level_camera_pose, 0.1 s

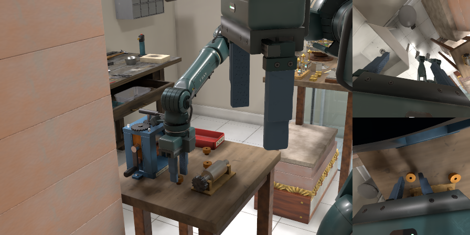R -16 531 998, -1 100 0, 54 0 84, 38. L 74 147 399, 0 100 0, -12 0 99, 110. Base. Camera 561, -2 35 94, 100 4 0
R496633500499600500554500584038 L519537350500600500488500599110 B500500500

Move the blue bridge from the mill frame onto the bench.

R496633499
